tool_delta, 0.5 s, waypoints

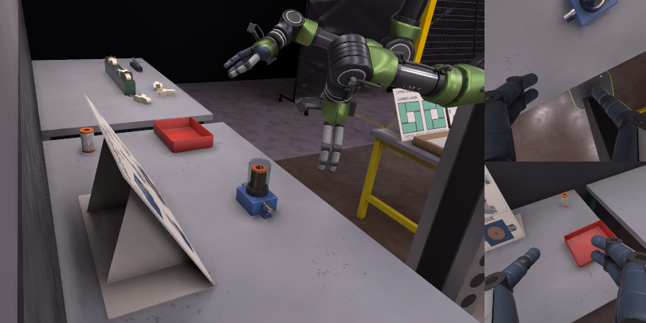R -12 248 1150, -80 59 -11, -13 0 99, 69, tips 0 -44 146, 12 43 147, -12 43 147. L 215 343 770, 0 100 0, 14 0 99, 74, tips 0 46 146, 12 -45 147, -12 -45 147. Base. Camera 523, 3 43 90, 100 -7 0

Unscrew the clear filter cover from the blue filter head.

R500502502500500500501t500500500i500500500m500500500 L502501500500500500499t500500500i500500500m500500500 B556367607
